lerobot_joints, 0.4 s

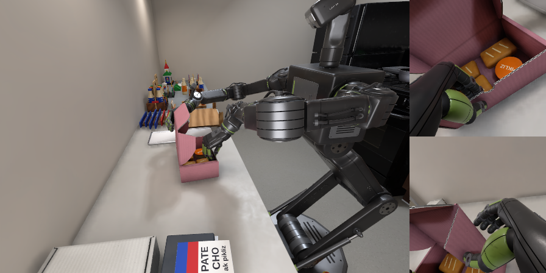R joints 60 49 -61 86 121 -33 18, 581 -120 983, -9 91 -41, 99 13 7, 48, tips 15 14 124, 21 77 125, 4 78 125, -12 78 122, -28 80 109. L joints 97 23 -108 117 49 -74 109, 449 3 889, 1 -14 -99, -100 -3 0, 0, tips 16 -40 123, 22 -52 125, 4 -51 125, -13 -49 121, -27 -48 109. Torso joints 375. Base. Camera 518 688 1312, -6 -90 -44, -99 9 -5
{"right_j1.pos": 60.0, "right_j2.pos": 49.4, "right_j3.pos": -61.0, "right_j4.pos": 85.8, "right_j5.pos": 121.3, "right_j6.pos": -32.7, "right_j7.pos": 17.6, "right_grip.pos": 50, "right_thumb_x.pos": 15.0, "right_thumb_y.pos": 14.0, "right_thumb_z.pos": 124.3, "right_index_x.pos": 21.0, "right_index_y.pos": 77.1, "right_index_z.pos": 125.4, "right_middle_x.pos": 4.4, "right_middle_y.pos": 77.7, "right_middle_z.pos": 125.1, "right_ring_x.pos": -12.3, "right_ring_y.pos": 78.0, "right_ring_z.pos": 121.5, "right_little_x.pos": -27.7, "right_little_y.pos": 79.8, "right_little_z.pos": 109.0, "left_j1.pos": 96.8, "left_j2.pos": 22.9, "left_j3.pos": -107.7, "left_j4.pos": 116.9, "left_j5.pos": 49.3, "left_j6.pos": -73.6, "left_j7.pos": 109.0, "left_grip.pos": 0, "left_thumb_x.pos": 16.2, "left_thumb_y.pos": -39.6, "left_thumb_z.pos": 123.5, "left_index_x.pos": 22.2, "left_index_y.pos": -51.8, "left_index_z.pos": 125.0, "left_middle_x.pos": 4.4, "left_middle_y.pos": -50.6, "left_middle_z.pos": 124.7, "left_ring_x.pos": -12.8, "left_ring_y.pos": -49.5, "left_ring_z.pos": 120.8, "left_little_x.pos": -27.4, "left_little_y.pos": -48.4, "left_little_z.pos": 108.8, "t1.pos": 374.5, "forward.pos": 0.0, "left.pos": 0.0, "turn_left.pos": 0.0}

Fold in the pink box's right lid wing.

{"right_j1.pos": 62.1, "right_j2.pos": 48.8, "right_j3.pos": -63.3, "right_j4.pos": 88.0, "right_j5.pos": 118.0, "right_j6.pos": -30.4, "right_j7.pos": 22.7, "right_grip.pos": 50, "right_thumb_x.pos": 16.6, "right_thumb_y.pos": 13.3, "right_thumb_z.pos": 123.9, "right_index_x.pos": 21.1, "right_index_y.pos": 76.9, "right_index_z.pos": 125.3, "right_middle_x.pos": 4.5, "right_middle_y.pos": 78.5, "right_middle_z.pos": 125.1, "right_ring_x.pos": -12.1, "right_ring_y.pos": 78.1, "right_ring_z.pos": 121.5, "right_little_x.pos": -27.4, "right_little_y.pos": 80.3, "right_little_z.pos": 108.4, "left_j1.pos": 95.7, "left_j2.pos": 22.4, "left_j3.pos": -108.5, "left_j4.pos": 116.4, "left_j5.pos": 48.5, "left_j6.pos": -73.4, "left_j7.pos": 109.5, "left_grip.pos": 0, "left_thumb_x.pos": 18.9, "left_thumb_y.pos": -70.5, "left_thumb_z.pos": 107.6, "left_index_x.pos": 19.3, "left_index_y.pos": -35.0, "left_index_z.pos": 117.0, "left_middle_x.pos": 4.7, "left_middle_y.pos": -42.1, "left_middle_z.pos": 120.6, "left_ring_x.pos": -12.1, "left_ring_y.pos": -46.2, "left_ring_z.pos": 119.5, "left_little_x.pos": -26.7, "left_little_y.pos": -47.7, "left_little_z.pos": 108.5, "t1.pos": 374.2, "forward.pos": 0.1, "left.pos": 0.0, "turn_left.pos": 0.0}
